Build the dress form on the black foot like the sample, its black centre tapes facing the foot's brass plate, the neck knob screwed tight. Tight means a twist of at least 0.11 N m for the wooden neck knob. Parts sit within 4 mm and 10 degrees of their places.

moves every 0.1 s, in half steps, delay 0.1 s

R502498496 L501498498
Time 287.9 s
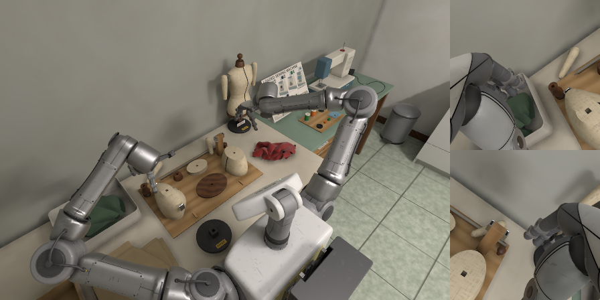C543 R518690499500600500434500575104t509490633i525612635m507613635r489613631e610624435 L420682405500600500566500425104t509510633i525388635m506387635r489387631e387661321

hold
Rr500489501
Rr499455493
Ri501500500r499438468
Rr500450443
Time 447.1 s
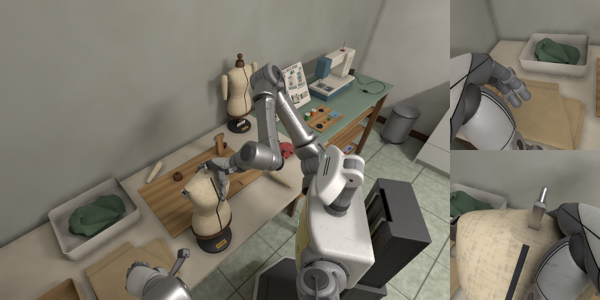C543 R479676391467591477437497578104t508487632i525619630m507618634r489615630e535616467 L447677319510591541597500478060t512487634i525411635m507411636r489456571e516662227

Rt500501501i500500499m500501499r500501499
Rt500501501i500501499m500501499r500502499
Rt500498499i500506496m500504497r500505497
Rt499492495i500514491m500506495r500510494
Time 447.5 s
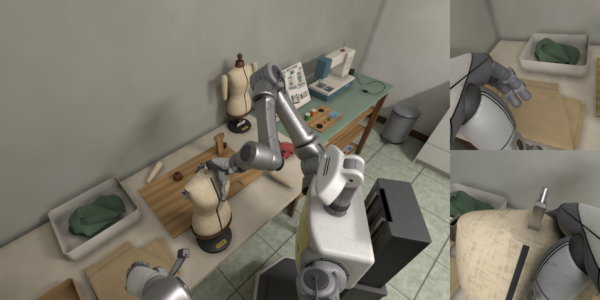C543 R479676391467591477437497578104t508484631i525620629m507620633r488616629e535616467 L447677319510591541597500478060t512487634i525411635m507411636r489456571e516662227

Rt499486492i499519485m500508493r500509494
Rt499490495i500513490m500506495r500509494
Rt499495498i500504497r500505497
R504498502t500498499i500499502r500502499
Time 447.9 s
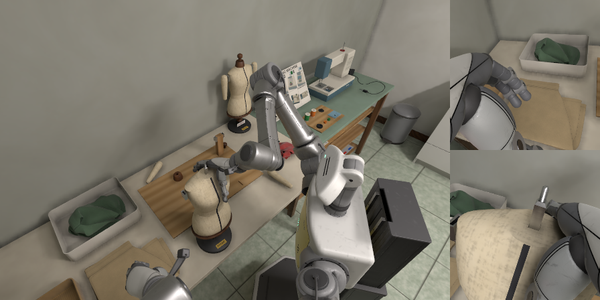C543 R479677391467591477437497578104t507475626i525638615m507628626r488627622e535616467 L447677319510591541597500478060t512487634i525411635m507411636r489456571e516662227

R510488508t500501500i500497503
R519470515i500497503
R530452521
R535442524t500499500i500497502
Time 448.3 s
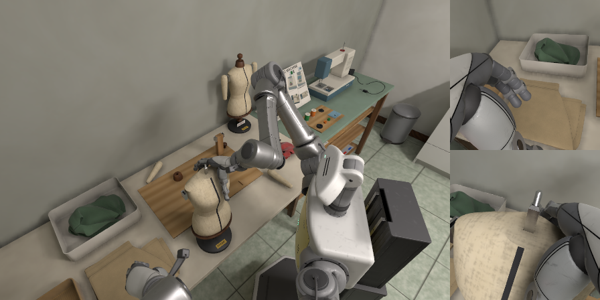C543 R480674392466591477437497578104t507472625i525636618m507629626r488629621e537615468 L447677319510591541597500477060t512487634i525411635m507411636r489456571e516662227

R536438526t500499500i500497503
R534440525i500497503
R531448522t500501500i500497502
R526458519i500497502
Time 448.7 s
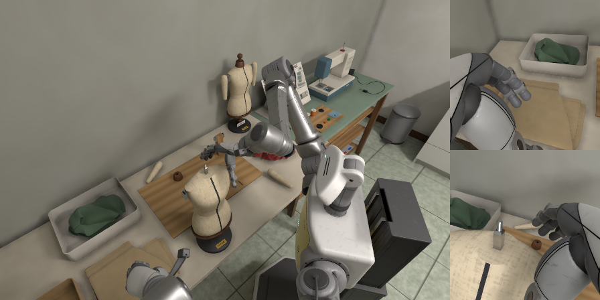C543 R487662396466591476437497578104t507472625i525632621m507629626r488629621e547613473 L447677319510591541597500477060t512487634i525411635m507411636r489456571e516662227

R517470514i500498502
R510484508i500498502e515496501
hold
hold
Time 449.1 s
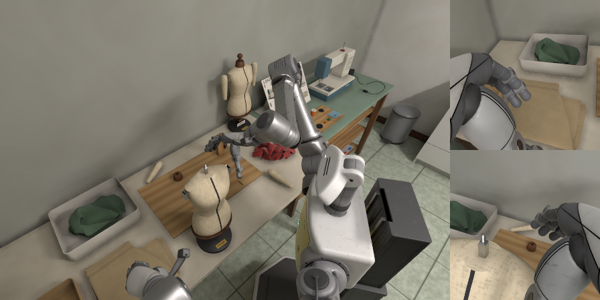C543 R491656399466591477437497578104t507474625i525629624m507629626r488629621e552612475 L447677319510591541597500478060t512487634i525411635m507411636r489456571e516662227

hold
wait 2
R504502502
hold
hold
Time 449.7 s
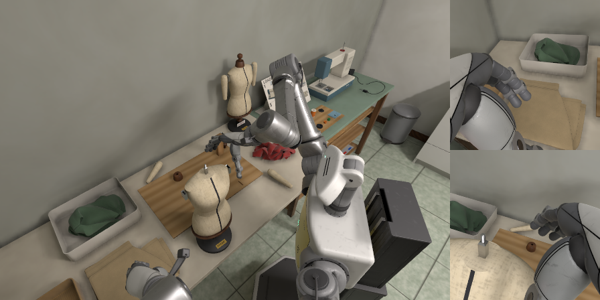C543 R491656399466591477437497578104t507474625i525629624m507629626r488629621e553612475 L447677319510591541597500477060t512487634i525411635m507411636r489456571e516662227

R503498504
hold
hold
Rt500501501i500498502m500499500r500498501
Rt501506503i501493506m500495503r499481504
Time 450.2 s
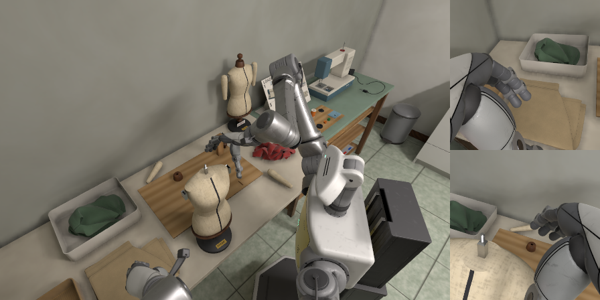C543 R491656399466591477437497578104t507474625i525629624m507629626r488629621e553612475 L447677319510591541597500478060t512487634i525411635m507411636r489456571e516662227

Rt501512506i501486509m500490507r499434493
Rt502514506i501487507m500487508r500423465
Ri500491504m500489506r501446451
Rr502481465
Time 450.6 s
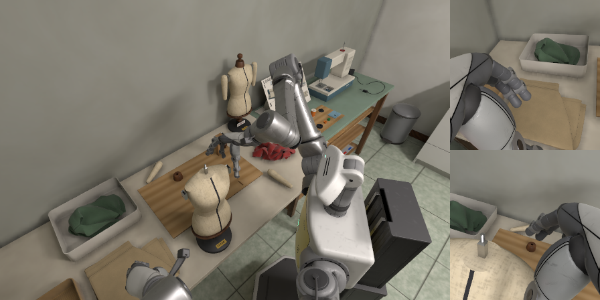C543 R491656399466591477437497578104t508485631i526616633m507619632r487562611e553612475 L447677319510591541597500478060t512487634i525411635m507411636r489456571e516662227

Ri500499501
Rr501499493
R502498505t501505501i500494501m500497500r500500494
R492498523502500501500t501508501i500491501m500494500
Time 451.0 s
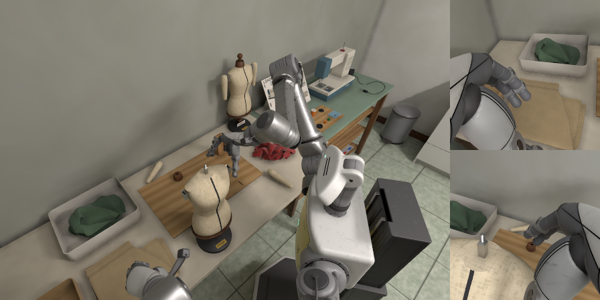C543 R491656399466591477437497578104t509490633i526613635m507613635r489543575e553612475 L447677319510591541597500478060t512487634i525411635m507411636r489456571e516662227

R482498545504502500500t502510501i500490500m500491500r500500499
R469496570505504498500t502510500i500491499m500490500
R460494585505506498500t502510500i500490500m500490500
R457494595507506499500t501504500i500496500m500495500
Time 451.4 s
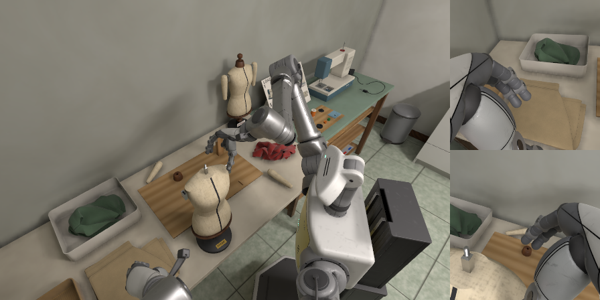C543 R487656407467592479438495578084t511501634i526600635m507603635r489543571e554615480 L447677319509591541597500478060t512487634i525411635m507411636r489456571e516662227

R457494595509506500500t501504500i500496500m500495500
R455496594509504500500t500501500i500499500m500499500
R453500595507504499500t500510500i500495500m500495500r500500499e510532535
R451510594507504499500t500501500i500499500m500499500r500501500
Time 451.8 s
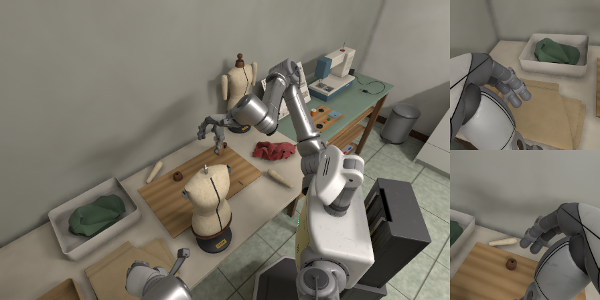C543 R477655427467593485441492580071t512507634i526594635m507596635r489543571e556623489 L447677319509591541597500478060t512487634i525411635m507411636r489456571e516662227

R450520591507502499500t500503500i500498500m500498500
R449536584505500498500t500497500i500501500
R449548577505496498500
R450564566504494497500r500499500
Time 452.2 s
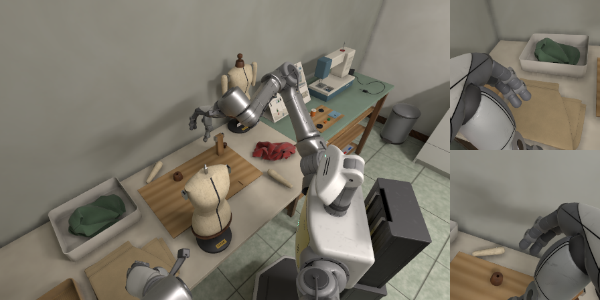C543 R466659445469595490441490580066t512511634i526592635m507594635r489544571e557630496 L447677319509591541597500478060t512487634i525411635m507411636r489456571e516662227

R451574555502492496500
R455584544501490498500e487540520
R457588536501488498500e486538517
R459592530499488497500e481540514
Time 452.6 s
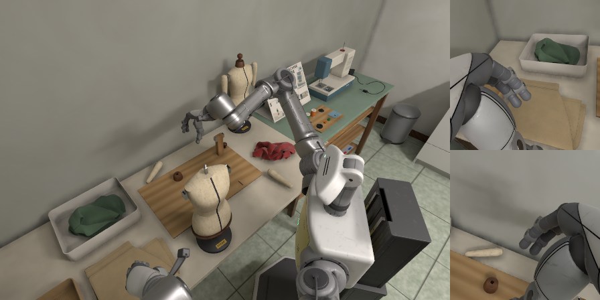C543 R456674457473596490437490577067t512509634i526592635m507593635r489543571e555639501 L447677319509591541597500478060t512487634i525411635m507411636r489456571e516662227

R457594529499488497500e477542513
R458594527499488497500
R458594527497488496500
R458594527497488496500
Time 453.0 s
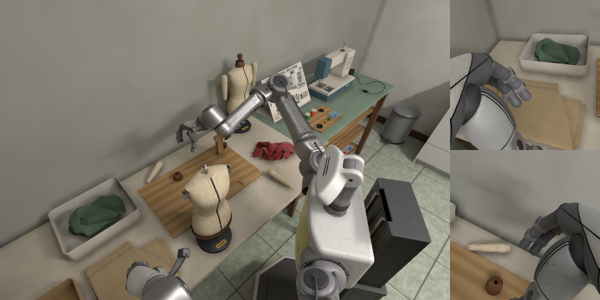C543 R447693464477597488430492571067t512509634i526592635m507593635r489543571e551647504 L447677319509591541597500478060t512487634i525411635m507411636r489456571e516662227

R458594527499488497500
R458594527499488497500e467540502
R458594527497488496500
R458592527497486496500
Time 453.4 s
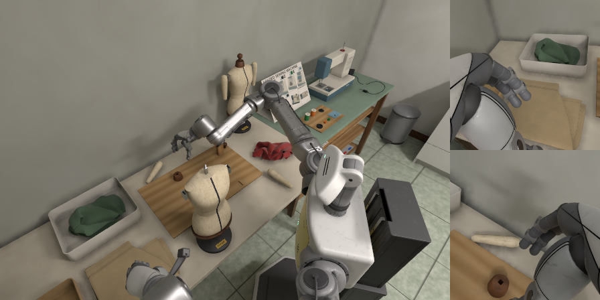C543 R438713470482597485424496565067t512509634i526592635m507593635r489543571e546656505 L447677319509591541597500478060t512487634i525411635m507411636r489456571e516662227

R459594525499486497500
R459592525499488497500
R462590523499490497500e460544490
R473582515
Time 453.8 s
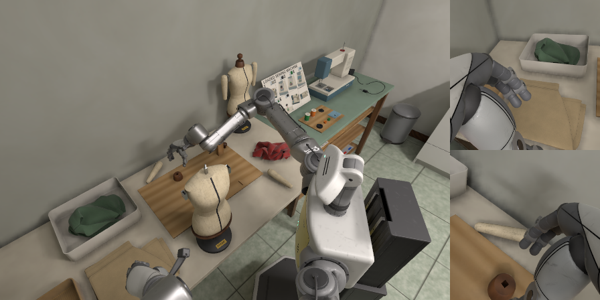C543 R430732476487598483418499558067t512509634i526592635m507593635r489543571e539665505 L447677319509591541597500478060t512487634i525411635m507411636r489456571e516662227

R487572507500496500500
R497558501
R501544498
R501522498
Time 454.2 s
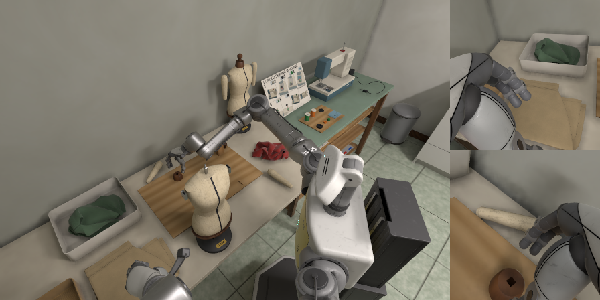C543 R426748478489598483416501555067t512509634i526592635m507593635r489543571e534673504 L447677319509591541597500478060t512487634i525411635m507411636r489456571e516662227

hold
hold
hold
R502498501
hold
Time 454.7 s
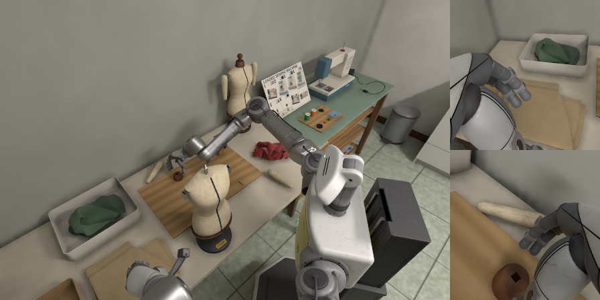C543 R426751478489598483416500555067t512509634i526592635m507593635r489543571e534675504 L447677319509591541597500478060t512487634i525411635m507411636r489456571e516662227

R500498500
hold
hold
hold
R504516497
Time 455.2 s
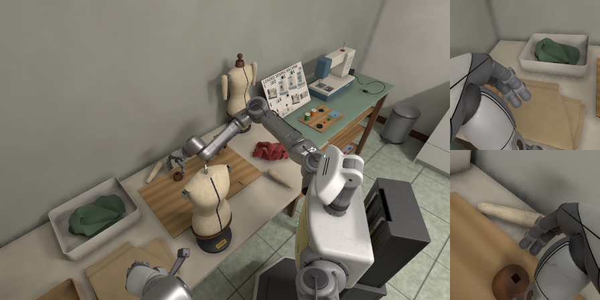C543 R426751478489598483416500555067t512509634i526592635m507593635r489543571e533675504 L447677319510591541597500478060t512487634i525411635m507411636r489456571e516662227

R504534497
R503542499
R503536499e492522498
R503520499e493508496
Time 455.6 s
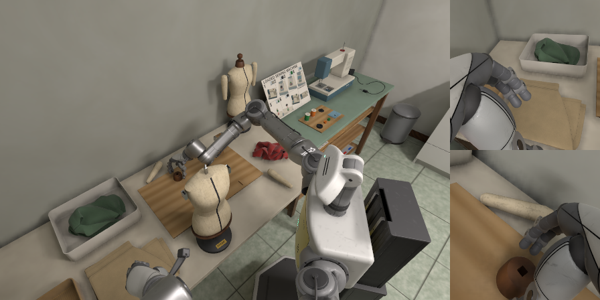C543 R426757477489598483416500555067t512509634i526592635m507593635r489543571e533678504 L447677319510591541597500478060t512487634i525411635m507411636r489456571e516662227

R502506501
R502498501
hold
Rt501508500i499492500m500493500
